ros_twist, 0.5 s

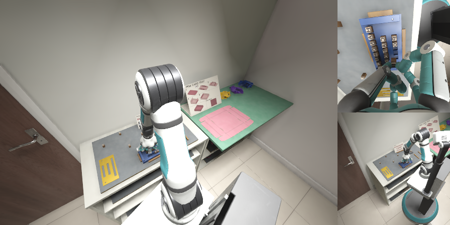R 408 -119 99, 1 2 -100, -26 96 2, 28, tips 0 28 100, 25 -8 109, 8 8 146, -16 22 108, -10 -5 146. Base. Camera -1 126 854, 51 -53 -67, -72 -69 0

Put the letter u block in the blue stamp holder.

twist: {linear: {x: -0.016, y: -0.024, z: -0.019}, angular: {x: 0.00, y: 0.00, z: 0.12}}
gripper: {position: 0.014}
thumb: {thumb_x: 0.000, thumb_y: 0.000, thumb_z: 0.000}
index: {index_x: 0.000, index_y: 0.000, index_z: 0.000}
middle: {middle_x: 0.000, middle_y: 0.000, middle_z: 0.000}
ring: {ring_x: 0.000, ring_y: 0.000, ring_z: 0.000}
little: {little_x: 0.000, little_y: 0.000, little_z: 0.000}
cmd_vel: {linear: {x: 0.000, y: 0.000}, angular: {z: 0.000}}
